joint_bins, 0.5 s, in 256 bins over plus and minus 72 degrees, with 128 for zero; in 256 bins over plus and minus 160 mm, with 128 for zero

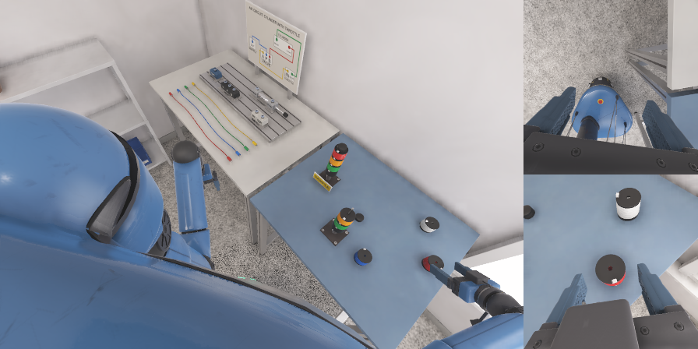R joints 43 11 80 42 -81 -80, 518 -417 72, 57 38 -73, 56 -83 0, 74. L joints 38 -2 117 0 -113 -170, 342 422 131, 3 1 -100, 74 -67 1, 94. Torso joints 804. Base. Camera 91 35 866, 47 27 -84, 49 -87 0

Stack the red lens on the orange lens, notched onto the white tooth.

126 129 123 128 131 127 200 128 128 128 128 128 128 255 128 128 128 128
